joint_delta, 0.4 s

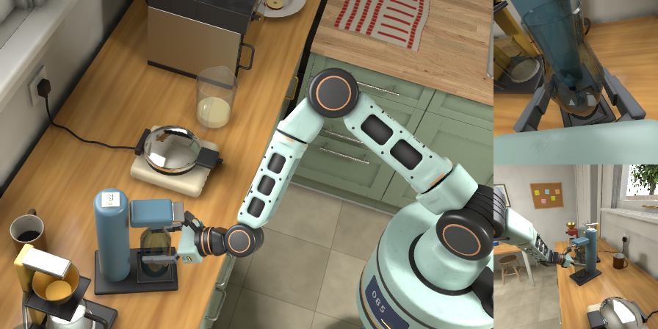R joints 67 68 48 113 12 -59 -50, 619 -353 121, 74 -53 -41, -58 -82 0, 71. Torso joints 297. Camera 947 375 1469, -38 -49 -78, -87 47 13

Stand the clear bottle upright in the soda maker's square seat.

R496511493495490496505494
